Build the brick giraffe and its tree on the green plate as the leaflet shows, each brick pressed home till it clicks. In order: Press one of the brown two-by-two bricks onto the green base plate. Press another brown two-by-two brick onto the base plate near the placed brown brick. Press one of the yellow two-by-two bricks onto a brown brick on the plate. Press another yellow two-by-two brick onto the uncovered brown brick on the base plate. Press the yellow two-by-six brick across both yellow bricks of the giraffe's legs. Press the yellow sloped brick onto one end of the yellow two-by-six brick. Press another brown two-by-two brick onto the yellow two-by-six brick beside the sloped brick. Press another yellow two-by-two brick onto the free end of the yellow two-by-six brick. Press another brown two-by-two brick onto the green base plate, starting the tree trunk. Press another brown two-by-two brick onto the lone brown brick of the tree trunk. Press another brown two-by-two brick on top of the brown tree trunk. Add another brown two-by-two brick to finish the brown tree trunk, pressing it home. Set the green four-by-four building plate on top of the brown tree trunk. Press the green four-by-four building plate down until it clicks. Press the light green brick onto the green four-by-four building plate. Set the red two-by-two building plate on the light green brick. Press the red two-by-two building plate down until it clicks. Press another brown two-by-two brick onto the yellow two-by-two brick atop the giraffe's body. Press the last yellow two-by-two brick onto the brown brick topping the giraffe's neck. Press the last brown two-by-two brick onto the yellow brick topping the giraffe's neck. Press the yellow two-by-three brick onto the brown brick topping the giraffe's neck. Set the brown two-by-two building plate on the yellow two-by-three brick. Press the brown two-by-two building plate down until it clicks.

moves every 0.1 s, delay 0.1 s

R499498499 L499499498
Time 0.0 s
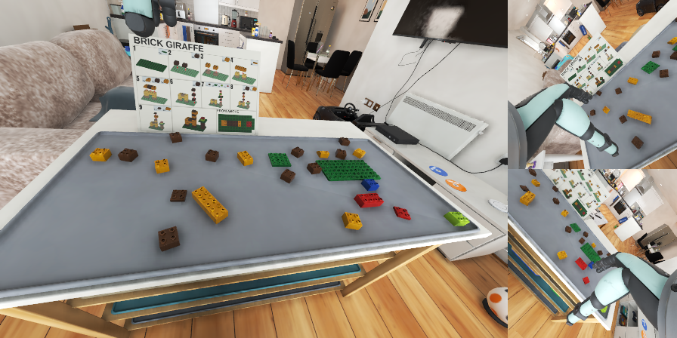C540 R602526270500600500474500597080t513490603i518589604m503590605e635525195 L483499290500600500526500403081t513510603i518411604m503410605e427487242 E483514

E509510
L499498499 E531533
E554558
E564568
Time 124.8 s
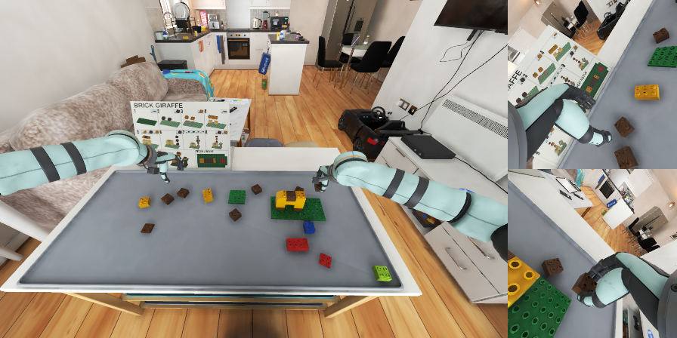C543 R562616351500600501508499600029t513519604i518561605m503562605e615564276 L430605357500600500464500407056t512495604i518427606m503426605e385542273 E500531

R497511476e507501492
R498512487
R500510496m500498499
R500505499t500506499m500498500
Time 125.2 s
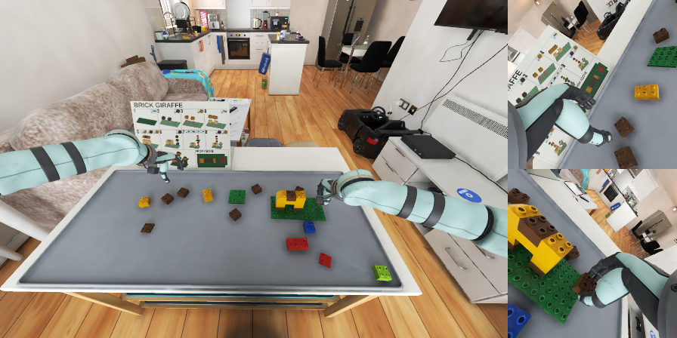C543 R560620340500600501505499600029t513520604i518561605m503562605e619564271 L430605357500600500464500407056t512495604i518427606m503426605e385542273 E500531

R500501499
Ri499496500
hold
R500498499t501504499m500499499
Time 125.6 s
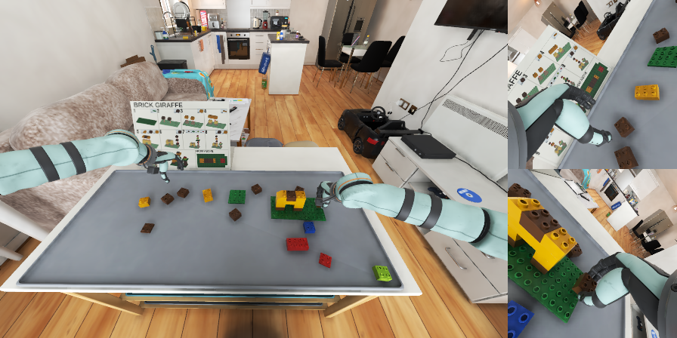C543 R561622340500600500505500600028t513520604i518561605m503562605e619565271 L430605357500600500464500407056t512495604i518427606m503426605e385542273 E500531

Rt501503499i500497499
Rt500502500
Rt500502500i500498499m500501500
Rt500505499i500497499m500500501
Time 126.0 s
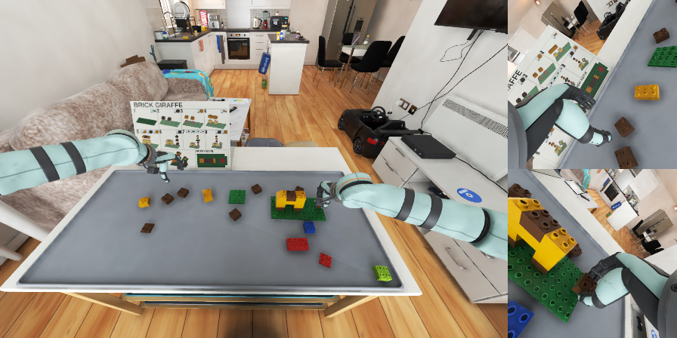C543 R561621340500600500505500600029t513519604i517560605m503561605e619565271 L430605357500600500464500407056t512495604i518427606m503426605e385542273 E500531

Rt501508499i500496500m500498500
Rt501509498i500495499
Rt500507498
Rt500505499i500495499m500499499
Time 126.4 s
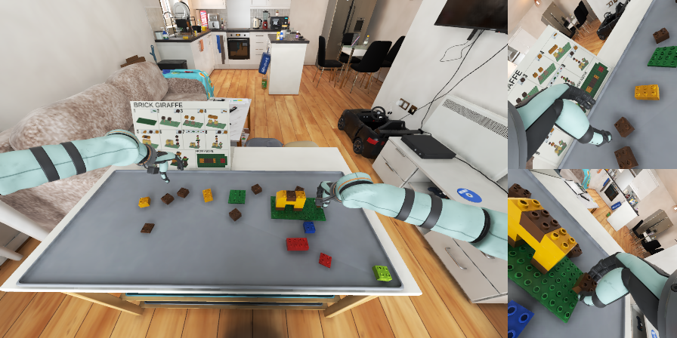C543 R561621340500600500505500600028t513521604i518561605m503562605e619565271 L430605357500600500464500407056t512495604i518427606m503426605e385542273 E500531

Rt500503500i500496500m500499500
Rt500504500
Rt501505499
Rt501504499i500497499
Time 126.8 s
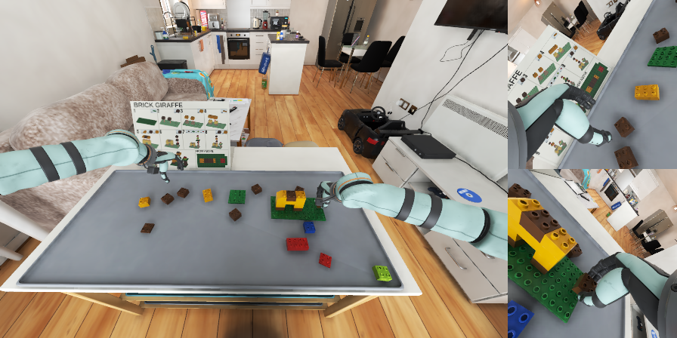C543 R561621340500600500505500600029t513520605i518560606m503562605e619565271 L430605357500600500464500407056t512495604i518427606m503426605e385542273 E500531

Rt500503499i500498499
R500500499t500502500m500500499
R501505499499500500500t500502500
R501510499499501501500t500503500
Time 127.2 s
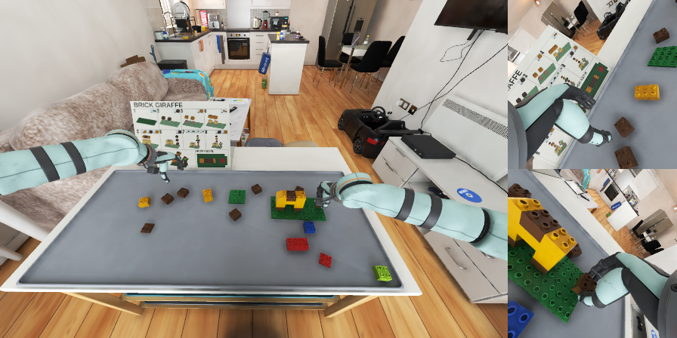C543 R561622340500600500505500600029t513519604i518561605m503562605e619565271 L430605357500600500464500407056t512495604i518427606m503426605e385542273 E500531

R501509499499501501500t500506499i500497500m500499500
R500506499t500507498i500496499
R500504499
R500503499t501504499i500496499
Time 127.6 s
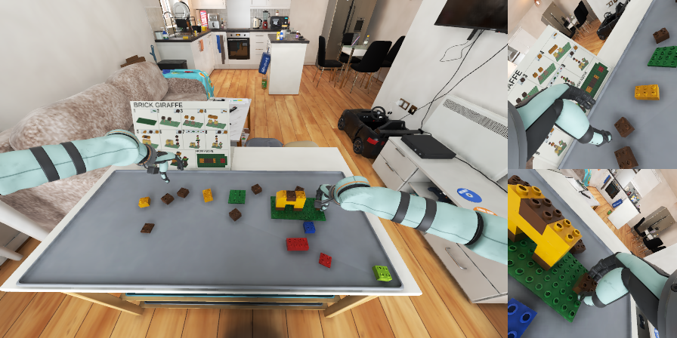C543 R561626340499600499506502600028t513520604i518561605m503562605e618568271 L430605357500600500464500407056t512495604i518427606m503426605e385542273 E500531

R500501499t501505500m500498500
R500500499t501508499i499494500m500497500
Ri499494499
Rt501507498i500495499
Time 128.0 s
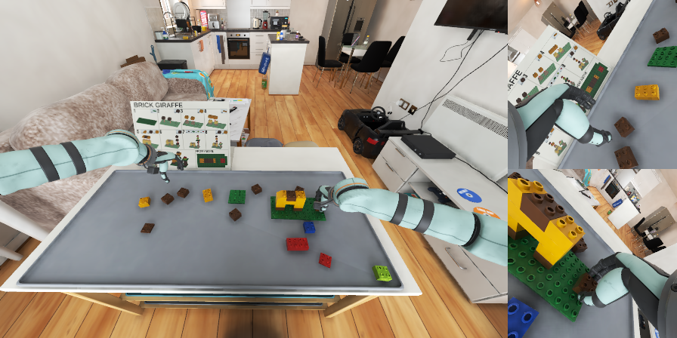C543 R561627340499600499506501600028t513520604i518560605m503561605e618568271 L430605357500600500464500407056t512495604i518427606m503426605e386542273 E500531

Rt501505499i500496499m500499499
Rt501503500i500497500
Rt501506499i500496500
Rt502519495i500488497m500495499
R500500499t503531487i499479493m500490497
Rt504537482i499474490m501487496
hold
R501502499t505537482i499474490m501487496
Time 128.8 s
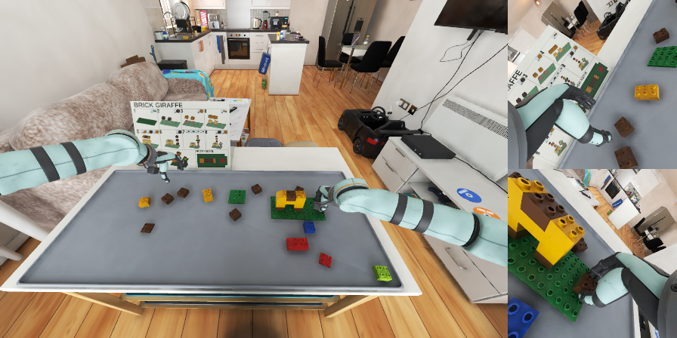C543 R561627340499600499506501600026t513522604i517560605m503561605e618569271 L430605357500600500464500407056t512495604i518427606m503426605e386542273 E500531

R500504499
R500506499
R501509499
R501508499
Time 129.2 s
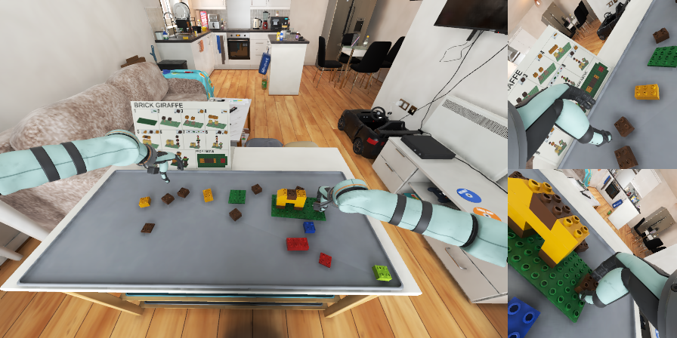C543 R561628340499600499506501600025t512522604i512559605m503560604e618569271 L430605357500600500464500407056t512495604i518427606m503426605e386542274 E500531

R501508499
hold
hold
R501508499
hold
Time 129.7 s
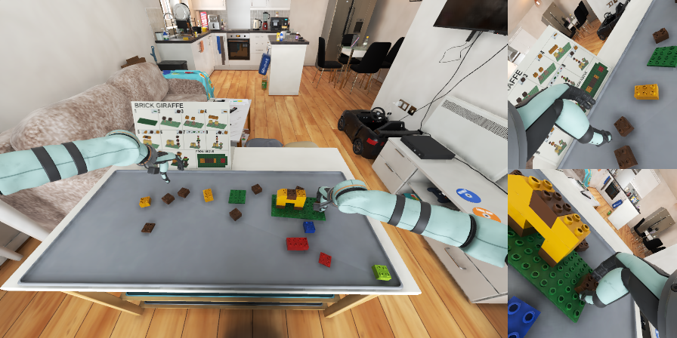C543 R561629341499600499506501600025t512522604i513559605m503560604e618570272 L430605358500600500464500407056t512495604i518427606m503426605e386542275 E500531

hold
R501504499t502520494i503486497m500494499
R500500499t499500500i499500500m500499500
R500499499t500499500i499501500m500501500
R500499498t500499500i499502500m500502500
R500498498t500499500i499502500m500502500
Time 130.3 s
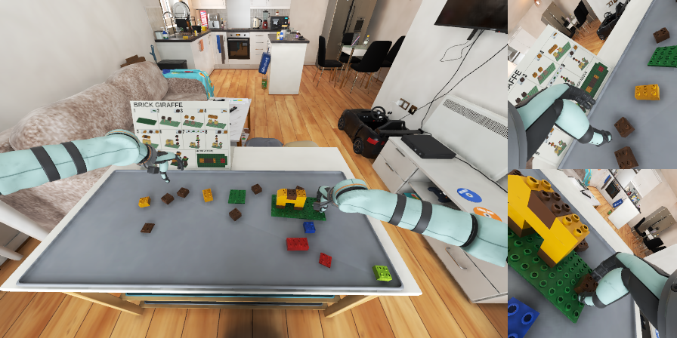C543 R561628340499600499506501600029t512519605i513561605m503561605e618569271 L430605357500600500464500407056t512495604i518427606m503426605e386542273 E500531

R500496498t500498500i499502500m500503500
R500489499t501489499i501508500m500508500
R500480499t501486500i501513500m501513500
R498468500500497500500i503510500m501510500
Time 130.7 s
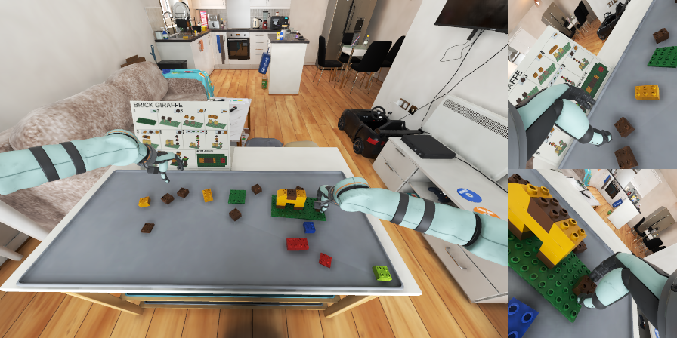C543 R561625340499600499506501600040t512514604i513566605m503567605e618568271 L430605357500600500464500407056t512495604i518427606m503426605e385542273 E500531

R494460502500494500500t500494500i503505500m501504500
R484456505500492500500i503500500
R474458509500490500500i502499500
R465467513500489500500
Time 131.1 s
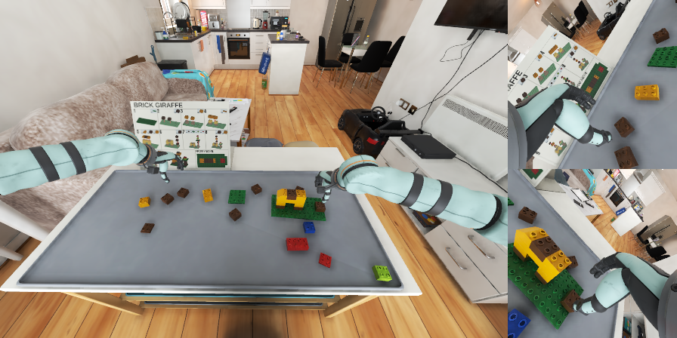C543 R556608342499600499496501600055t513505604i516573605m504574605e618560273 L430605357500600500464500407056t512495604i518427606m503426605e385542273 E500531

R458475516500488500500i501500500
R454484517501487500500
R452491518501487500500
R452495518501487500500
